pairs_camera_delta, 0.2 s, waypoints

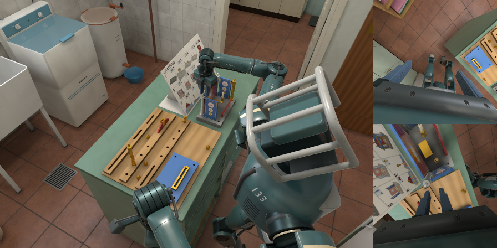R 89 -154 1328, 1 66 75, 74 50 -45, 23. L -68 289 690, 1 66 75, -5 -75 66, 110. Base. Camera 1108, -1 -66 -75

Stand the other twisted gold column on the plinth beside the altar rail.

R: position x=-114 y=+77 z=-64 rotation rx=-0.2 ry=+0.3 rz=+0.3 grip=+3 | L: position x=+0 y=+0 z=+0 | base forward=+0 left=+0 turn_left=+0.0
